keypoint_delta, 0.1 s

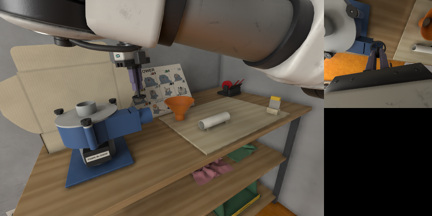R -96 111 509, 1 100 0, 63 0 77, 11. Base. Camera 362, -3 36 93, 100 9 0

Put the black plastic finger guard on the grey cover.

R452485486505500508491500492 B500500500
